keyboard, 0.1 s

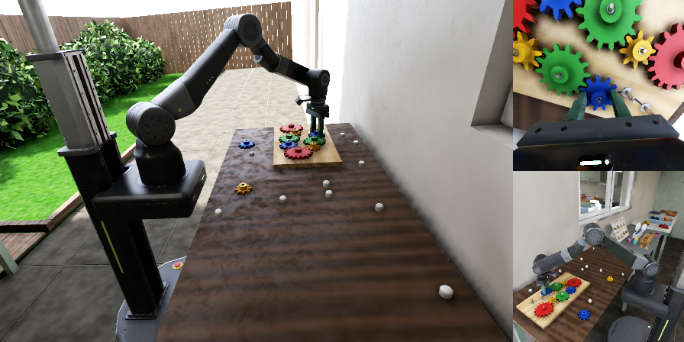R 231 441 1192, -1 100 0, -36 -1 93, 44. Base. Camera 490, -4 46 89, 100 8 0

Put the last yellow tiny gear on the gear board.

> a1 r11 s1
